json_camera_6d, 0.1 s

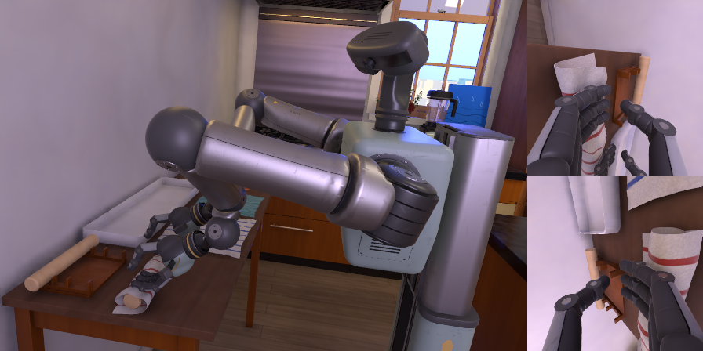R -306 177 1048, -86 45 25, 50 85 16, 14, tips 0 -16 145, 23 15 147, 0 15 147, -23 15 146. L -292 225 880, -87 43 24, -48 -86 -16, 14, tips 0 17 145, 23 -15 146, 0 -15 147, -23 -15 147. Base. Camera 545, 8 -96 -27
{"right": {"position": [-0.306, 0.177, 1.048], "rotation": [0.139, -0.259, 0.956, 0.496, 0.854, 0.159], "gripper": 0.014, "thumb": [0.000, -0.016, 0.145], "index": [0.023, 0.015, 0.147], "middle": [0.000, 0.015, 0.147], "ring": [-0.023, 0.015, 0.146]}, "left": {"position": [-0.292, 0.225, 0.880], "rotation": [-0.141, 0.254, -0.957, -0.477, -0.864, -0.159], "gripper": 0.014, "thumb": [0.000, 0.017, 0.145], "index": [0.023, -0.015, 0.146], "middle": [0.000, -0.015, 0.147], "ring": [-0.023, -0.015, 0.147]}, "base": [0.000, 0.000, 0.000]}

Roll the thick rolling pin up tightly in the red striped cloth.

{"right": {"position": [-0.314, 0.181, 1.051], "rotation": [0.139, -0.261, 0.955, 0.477, 0.863, 0.166], "gripper": 0.017, "thumb": [0.000, -0.016, 0.145], "index": [0.023, 0.019, 0.148], "middle": [0.000, 0.017, 0.148], "ring": [-0.023, 0.020, 0.147]}, "left": {"position": [-0.301, 0.225, 0.881], "rotation": [-0.142, 0.260, -0.955, -0.469, -0.867, -0.166], "gripper": 0.017, "thumb": [0.000, 0.017, 0.145], "index": [0.023, -0.019, 0.148], "middle": [0.000, -0.017, 0.147], "ring": [-0.023, -0.017, 0.147]}, "base": [0.000, 0.000, 0.000]}
